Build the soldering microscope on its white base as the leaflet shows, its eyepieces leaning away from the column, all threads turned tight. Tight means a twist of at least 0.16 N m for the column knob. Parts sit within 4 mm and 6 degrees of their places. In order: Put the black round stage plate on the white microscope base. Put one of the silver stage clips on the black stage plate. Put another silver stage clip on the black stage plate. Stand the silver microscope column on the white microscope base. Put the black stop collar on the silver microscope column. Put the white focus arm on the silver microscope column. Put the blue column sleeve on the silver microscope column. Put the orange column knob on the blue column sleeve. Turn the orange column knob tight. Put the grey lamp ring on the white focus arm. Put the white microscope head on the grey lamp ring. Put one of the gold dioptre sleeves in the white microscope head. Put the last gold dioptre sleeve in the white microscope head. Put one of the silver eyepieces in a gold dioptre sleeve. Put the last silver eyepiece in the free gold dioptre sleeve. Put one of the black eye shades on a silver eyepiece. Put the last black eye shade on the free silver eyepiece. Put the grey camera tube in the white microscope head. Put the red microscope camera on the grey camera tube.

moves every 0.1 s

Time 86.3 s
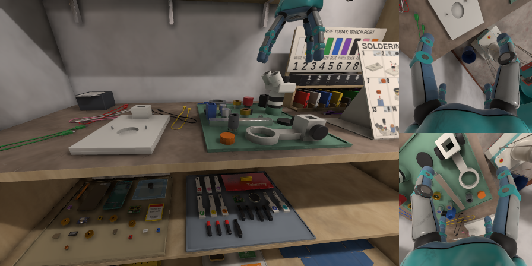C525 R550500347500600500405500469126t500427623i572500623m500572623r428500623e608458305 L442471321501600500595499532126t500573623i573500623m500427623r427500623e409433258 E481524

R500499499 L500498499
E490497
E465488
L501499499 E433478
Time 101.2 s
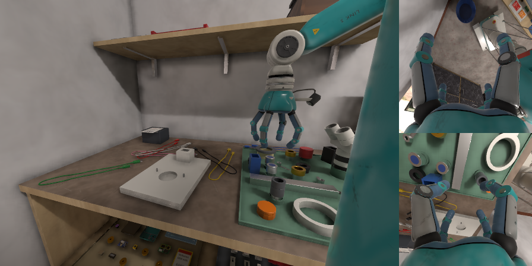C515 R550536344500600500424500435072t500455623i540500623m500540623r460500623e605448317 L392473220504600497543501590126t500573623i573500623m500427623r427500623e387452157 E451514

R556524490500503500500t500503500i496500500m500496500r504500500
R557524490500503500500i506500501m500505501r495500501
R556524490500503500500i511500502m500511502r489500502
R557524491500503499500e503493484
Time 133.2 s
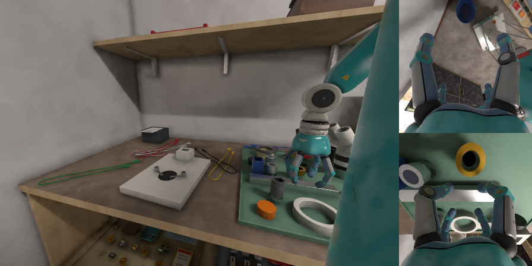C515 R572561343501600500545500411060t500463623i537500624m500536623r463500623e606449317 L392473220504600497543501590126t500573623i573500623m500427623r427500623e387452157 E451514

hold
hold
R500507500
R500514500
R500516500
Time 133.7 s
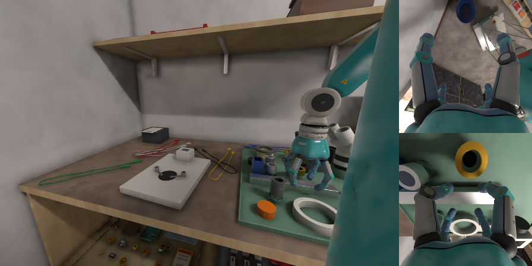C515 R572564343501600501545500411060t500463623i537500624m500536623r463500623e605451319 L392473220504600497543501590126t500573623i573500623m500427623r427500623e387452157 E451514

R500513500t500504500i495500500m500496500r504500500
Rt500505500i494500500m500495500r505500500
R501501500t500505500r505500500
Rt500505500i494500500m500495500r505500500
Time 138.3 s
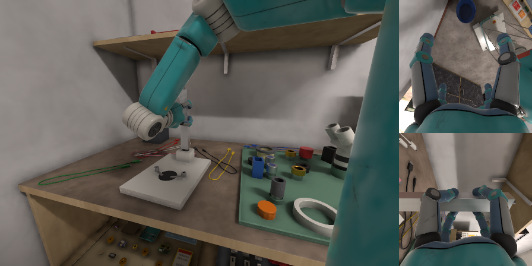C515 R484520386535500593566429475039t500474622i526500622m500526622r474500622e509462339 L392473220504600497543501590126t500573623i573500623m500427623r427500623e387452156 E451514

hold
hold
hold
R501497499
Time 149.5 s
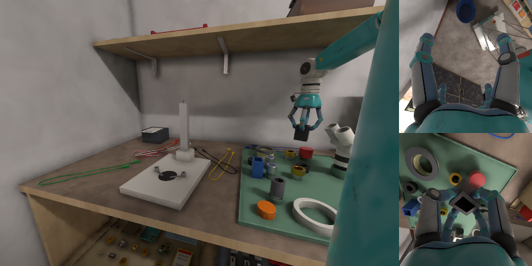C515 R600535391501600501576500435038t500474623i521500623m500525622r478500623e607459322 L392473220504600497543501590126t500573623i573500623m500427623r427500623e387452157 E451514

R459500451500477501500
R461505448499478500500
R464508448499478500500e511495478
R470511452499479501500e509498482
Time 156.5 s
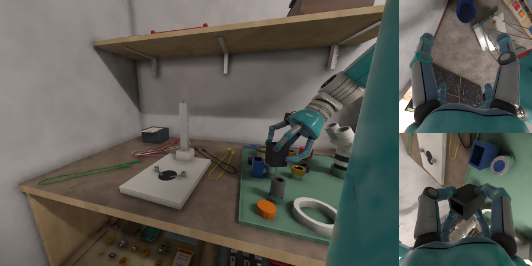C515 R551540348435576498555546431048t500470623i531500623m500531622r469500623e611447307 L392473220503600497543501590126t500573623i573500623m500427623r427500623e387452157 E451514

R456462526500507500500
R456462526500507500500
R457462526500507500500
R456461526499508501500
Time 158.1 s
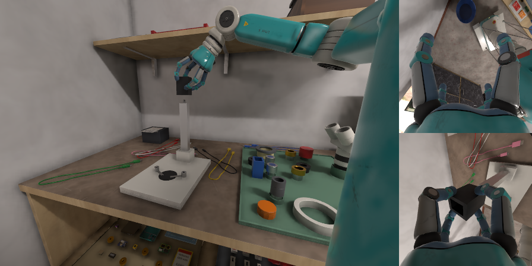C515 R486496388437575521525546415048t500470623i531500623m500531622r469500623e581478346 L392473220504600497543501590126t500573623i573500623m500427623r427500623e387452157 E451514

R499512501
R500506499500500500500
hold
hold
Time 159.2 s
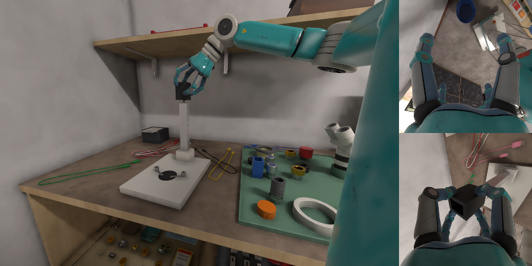C515 R485500388437575522525546415048t500470623i531500623m500531622r469500623e582479346 L392473220504600497543501590126t500573623i573500623m500427623r427500623e387452157 E451514

hold
R501499499
R502500497501500499500
R502501495
R502501495501501499500
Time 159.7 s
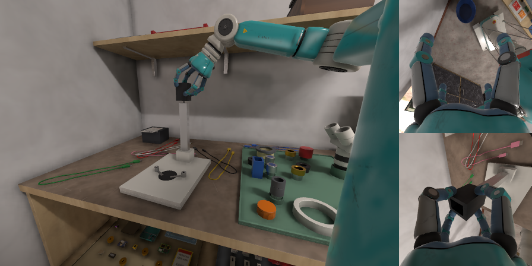C515 R486500387438575522525546415048t500470623i531500623m500531622r469500623e582479346 L392473220504600497543501590126t500573623i573500623m500427623r427500623e387452157 E451514

R502501496
R501502498501500500500
R501503499
R501504499
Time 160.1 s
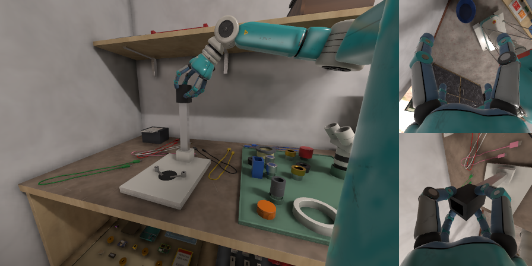C515 R486502386438575524525547415048t500470623i531500623m500531622r469500623e583478345 L392473220504600497543501590126t500573623i573500623m500427623r427500623e387452157 E451514

R501504499
R500503499
R500503499
hold
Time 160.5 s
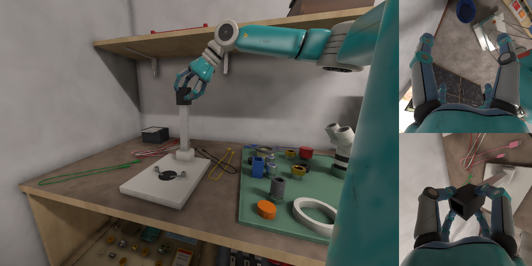C515 R486504386438575524525547415048t500470623i531500623m500531622r469500623e584479345 L392473220504600497543501590126t500573623i573500623m500427623r427500623e387452157 E451514

hold
hold
R501510499
R501522500
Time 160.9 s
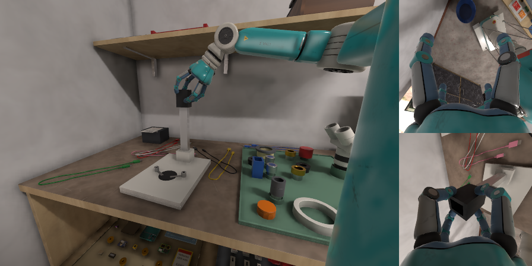C515 R486506386438575524525547415048t500470623i531500623m500531622r469500623e584480345 L392473220504600497543501590126t500573623i573500623m500427623r427500623e387452157 E451514

R501529500
R501530500
R501530499
R501530499
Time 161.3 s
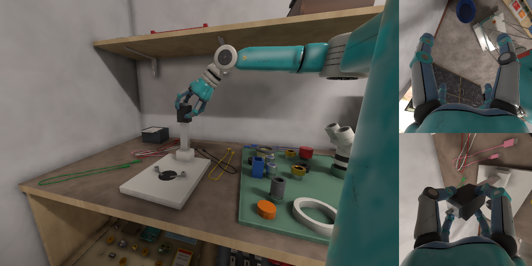C515 R486521386438575524525547415048t500470623i531500623m500531622r469500623e585484345 L392473220504600497543501590126t500573623i573500623m500427623r427500623e387452157 E451514

R500530499
R500531499
R501531500
R501530500
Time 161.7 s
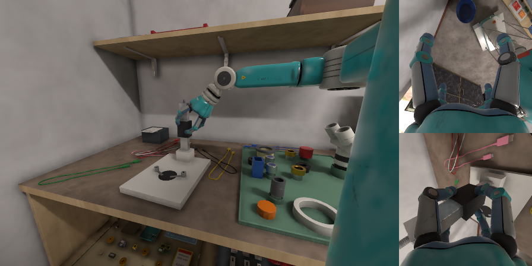C515 R486535386438575524525547415048t500470623i531500623m500531622r469500623e585490344 L392473220504600497543501590126t500573623i573500623m500427623r427500623e387452157 E451514

R501528499
R501526499
R501521499r523500491
R501514499t500513495i482500494m500482494r518500494
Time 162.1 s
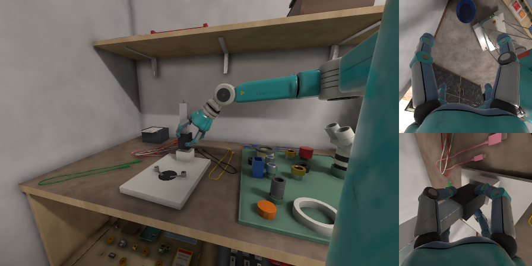C515 R486546386438575524525547416048t500470623i531500623m500531622r469500623e585496344 L392473220504600497543501590126t500573623i573500623m500427623r427500623e387452157 E451514

R500506499t500504499i494500499m500494499r506500499
Rt500499500i501500500m500501500r499500500
Rt500498500i502500500m500502500r498500500
Rt500497500i503500500m500503500r497500500
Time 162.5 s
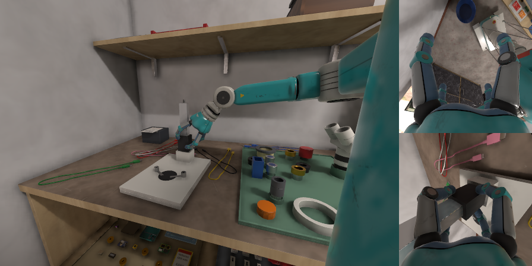C515 R486547386438575524525547415053t500467623i533500623m500533623r467500623e584497344 L392473220504600497543501590126t500573623i573500623m500427623r427500623e387452157 E451514

Rt500496500i503500500m500504500r497500500
R501499500t500492500i508500500m500508500r492500500
Ri508500500r494500500
Rt500496500i505500500m500504500
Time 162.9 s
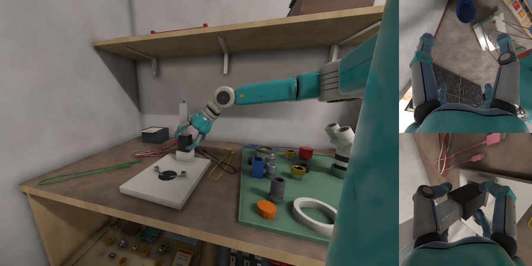C515 R486547386438575524525547416067t500459623i540500623m500540623r460500623e584497344 L392473220504600497543501590126t500573623i573500623m500427623r427500623e387452157 E451514

hold
hold
hold
R507491497
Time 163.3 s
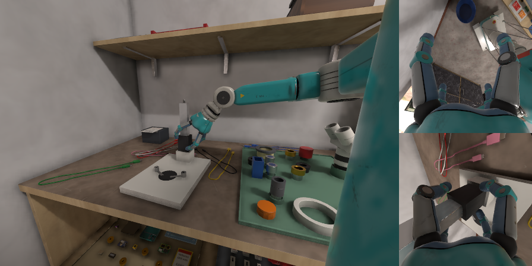C515 R486547386438575523525547415068t500459623i541500623m500540623r460500623e584497344 L392473220504600497543501590126t500573623i573500623m500427623r427500623e387452157 E451514

R513483494
R517478493
R518478493
R515481494
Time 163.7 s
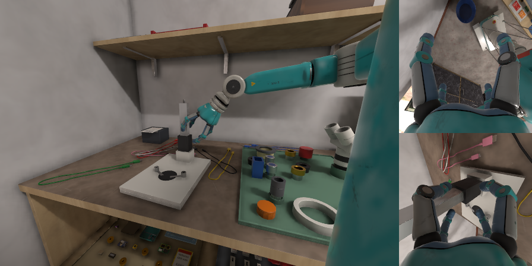C515 R493538383438575524525548416068t500459623i541500623m500540623r460500623e591488342 L392473220504600497543501590126t500573623i573500623m500427623r427500623e387452157 E451514

R511486495
hold
R502497499
hold
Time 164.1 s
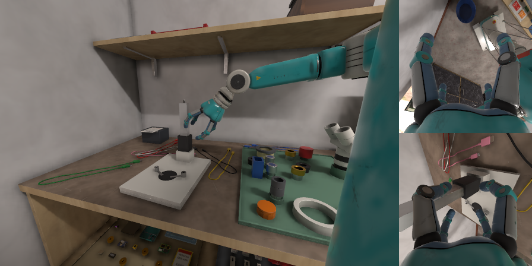C515 R495536382438575524525547416068t500459623i541500623m500540623r460500623e593483340 L392473220504600497543501590126t500573623i573500623m500427623r427500623e387452157 E451514

hold
hold
R500499500 L501497499
Re499498501 L501495499e500496500
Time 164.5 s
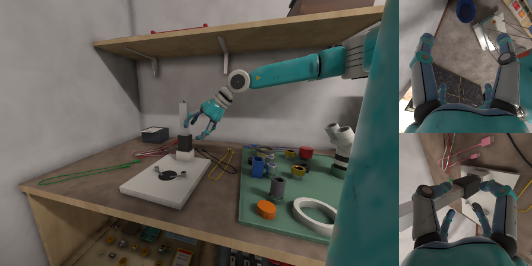C515 R495536383438575524525547416068t500459623i541500623m500540623r460500623e593484340 L392473220504600497543501590126t500573623i573500623m500427623r427500623e387452157 E451514

Re499497500 L501492500e500493500
Re499497500 L501489500e500490500
R501501499e499497500 L500487499e500489500
Re499495500 L500485499e500486499
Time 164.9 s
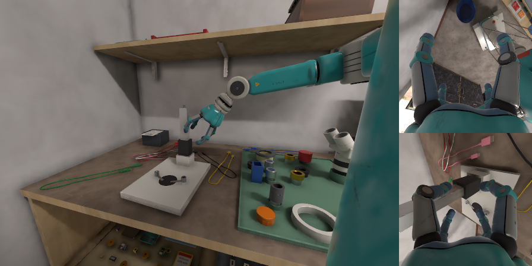C515 R495541382438575524525547416068t500459623i541500623m500540623r460500623e593487340 L392473220504600497543501590126t500573623i573500623m500427623r427500623e387453157 E451514

Re499495500 L501484500e501484499
Re499495500 L501482500e501482500
Re498494500 L501479499e500481500
Re498493500 L500478499e500480500
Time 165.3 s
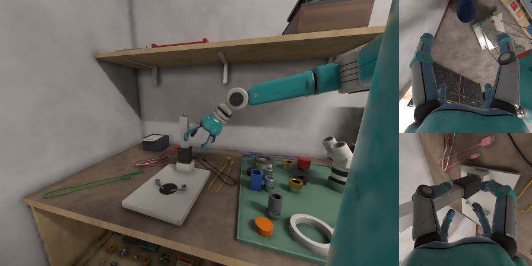C515 R495549383438575524525547416068t500459623i541500623m500540623r460500623e592493340 L392473220504600497543501590126t500573623i573500623m500427623r427500623e387453157 E451514

Re498494500 L500479499e500479500
Re498494499 L501478500e501479500
Re498493499 L501477500e501479501
Re497494499 L501477500e500480501
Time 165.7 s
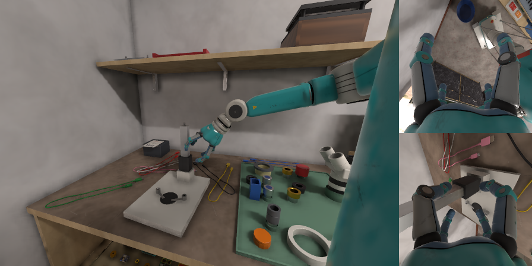C515 R495559383438575524525547416068t500459623i541500623m500540623r460500623e591498340 L392473220504600497543501590126t500573623i573500623m500427623r427500623e387453157 E451514

R500498500e497493499 L500478499e500479500
Re497492499 L500479499e500479499
Re497493499 L500481499e500480499
Re497494498 L501482500e500483500
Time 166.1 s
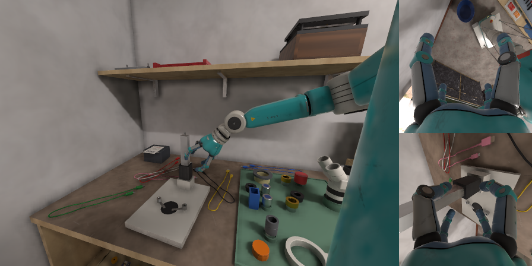C515 R495568383438575523525547416068t500459623i541500623m500540623r460500623e590504340 L392473220504600497543501590126t500573623i573500623m500427623r427500623e387453157 E451514

Re498495498 L501484500e500485500
Re498495499 L501486499e500487500
R501498500e498496499 L500488499e500490500
Re499497499 L500490499e500492500
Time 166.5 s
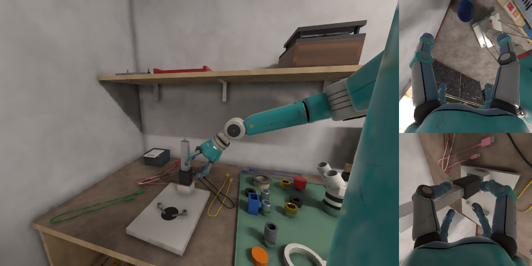C515 R495573383438575524525547416068t500459623i541500623m500540623r460500623e589508339 L392474220504600497543501590126t500573623i573500623m500427623r427500623e387453157 E451514

L501493500e500495500
hold
hold
hold
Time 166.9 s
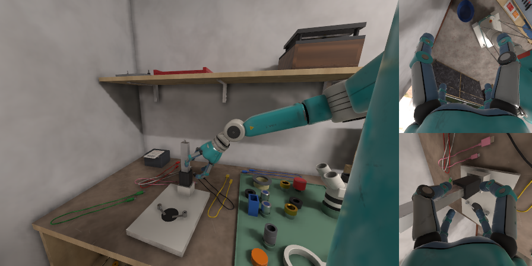C515 R495574383438575523525547416068t500459623i541500623m500540623r460500623e589508339 L392474220504600497543501590126t500573623i573500623m500427623r427500623e387452157 E451514

hold
E496511
E488529
E483542
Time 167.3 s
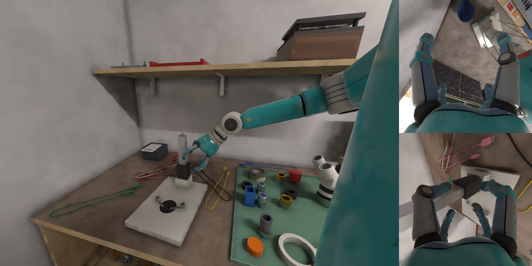C519 R491572382438575522527547416068t500459623i541500623m500540623r460500623e586506341 L392472217504600497540501592126t500573623i573500623m500427623r427500623e389451154 E450518

E485537
hold
hold
hold
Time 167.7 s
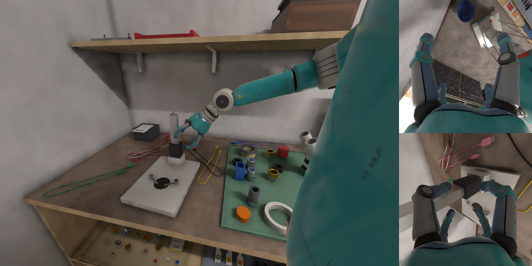C525 R485570381437575519531547417068t500459623i541500623m500540623r460500623e581504344 L393470212504600498536501593126t500573623i573500623m500427623r427500623e392448149 E447524

hold
hold
hold
R506499496497504499500
R513500491493508498500
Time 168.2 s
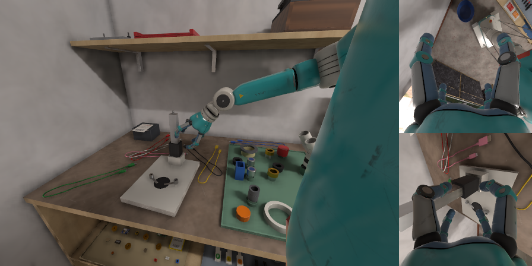C525 R486570380438576519528544415068t500459623i541500623m500540623r460500623e581504344 L393470212504600497536501593126t500573623i573500623m500427623r427500623e392448149 E447524

R522501484489512497500
R531502479485516496500
R540503474484519496500
R546503470484520495500
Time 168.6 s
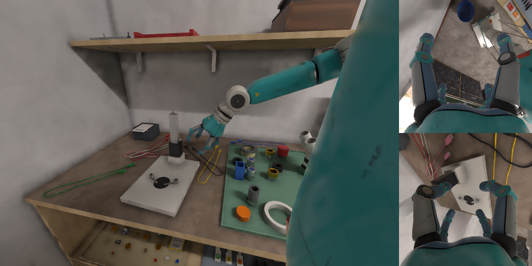C525 R501572371447583517507524403068t500459623i541500623m500540623r460500623e590498341 L393470212504600497536501593126t500573623i573500623m500427623r427500623e392448149 E447524

R546504469486518495500
R542504471488516496500e518471491
R534503476491512497500
R527502481494509497500
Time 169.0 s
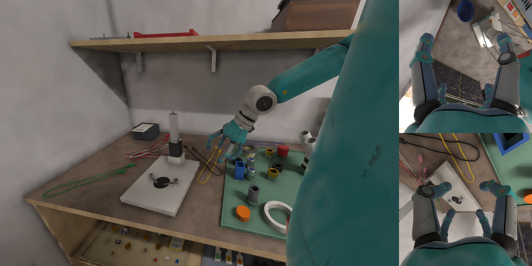C525 R518573359455588514486509401068t500459623i541500623m500540623r460500623e599486337 L393469212504600497536501593126t500573623i573500623m500427623r427500623e392448149 E447524

R522501485495508497500
R522501486494509497500
R529502481492513496500
R536503476490517495500
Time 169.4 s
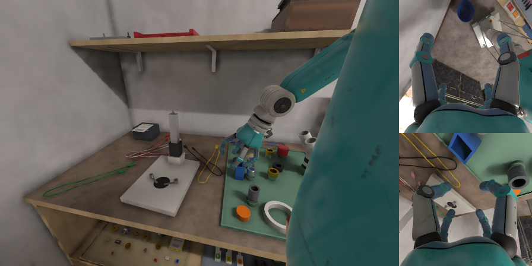C525 R529575352462592512470500405068t500459623i541500623m500540623r460500623e601478335 L393469212504600497536501593126t500573623i573500623m500427623r427500623e392448149 E447524

R536503475491517495500e498473497
R532503478493516496500e495475499
R530502481493515496500
R527502482493514496500e497484498
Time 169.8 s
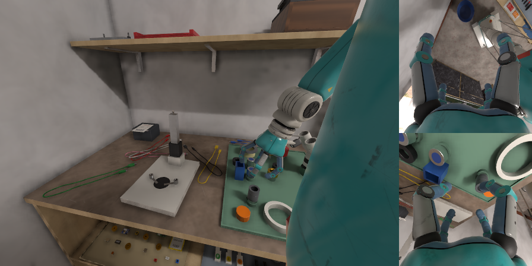C525 R542576344470595510450493413068t500459623i541500623m500540623r460500623e600466334 L393470212504600498536501593126t500573623i573500623m500427623r427500623e392448149 E447524

R525502482494513496500e511498490
R525501484496512496500e528510479
R525501485496512496500e540520468
R527502483495513496500e546530456
